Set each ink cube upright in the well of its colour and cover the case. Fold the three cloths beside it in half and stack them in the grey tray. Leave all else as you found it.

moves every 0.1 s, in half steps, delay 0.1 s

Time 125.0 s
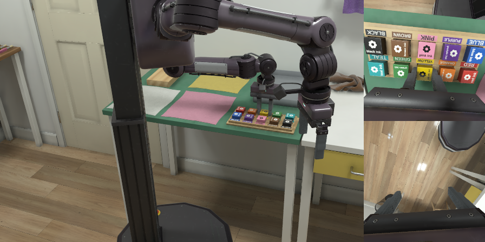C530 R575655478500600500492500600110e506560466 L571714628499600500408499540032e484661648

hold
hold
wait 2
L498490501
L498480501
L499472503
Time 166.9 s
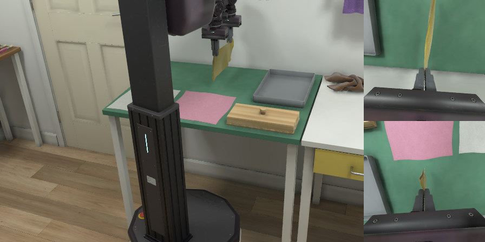C530 R532678708500600499410501543002e578589654 L553678751501600499409501542002e484633693

B511464443
B512459437
B512460437
B510465444
B508473456
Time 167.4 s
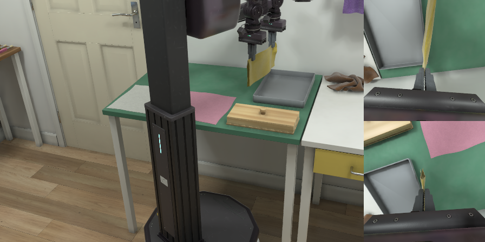C530 R573678684499600500422499562002e604589622 L603679720499600500421499561002e521633681

B505483472
hold
hold
hold
hold
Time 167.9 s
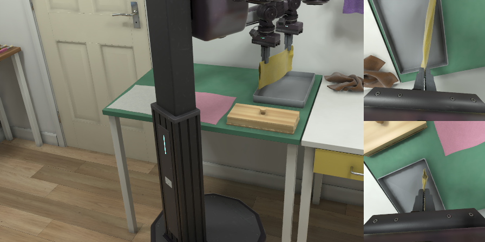C530 R579678679500600500425500566002e608589615 L611678714499600500424500565002e528633677

hold
hold
hold
hold
hold
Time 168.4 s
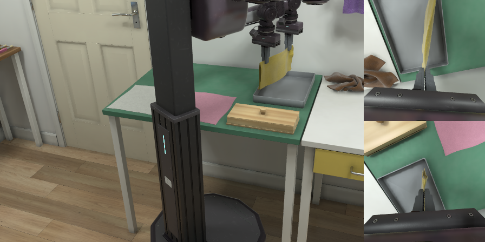C530 R580678678499600500425500566002e608589615 L611678713499600500424500565002e528632678

L497498499
hold
hold
hold
hold
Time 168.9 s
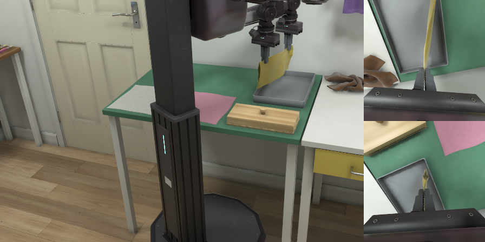C530 R579678679499600500425500566002e608589615 L611678713499600500424500565002e528632677

hold
hold
R507498493500498500500 L502498496500498500500
R517498489500496500500e508488495 L508498495500496500500
R525500484500494500500e514476491 L514498491500494500500
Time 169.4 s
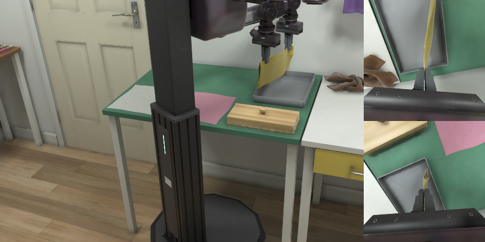C530 R581678678500600499423500564002e609588614 L612678713499600499423500564002e529632678

R529498482500492500500e517478485 L517498489502492499500
R532498480500490500500 L520498487502490499500
R536500478500488500500 L521496489500488500500
R540498477502488499500 L521496489500488500500
R540498477502488499500 L523498488502490499500
